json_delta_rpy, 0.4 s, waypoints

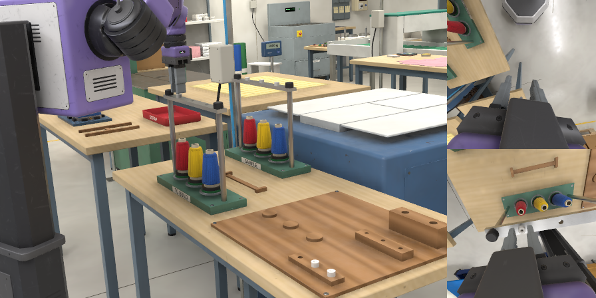R 496 24 290, 0 -1 -100, -42 -91 1, 25. L 360 330 361, 0 0 -100, -58 81 0, 41. Base. Camera -784 -1088 534, 77 58 -25, 59 -81 -6

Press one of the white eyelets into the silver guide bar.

{"right": {"position": {"x": 0.3, "y": 0.2, "z": -11.5}, "rotation": {"roll": -0.1, "pitch": 0.1, "yaw": 0.0}}, "left": {"position": {"x": -0.3, "y": -0.1, "z": -0.1}}, "base": {"forward": -0.2, "left": 0.0, "turn_left": 0.0}}
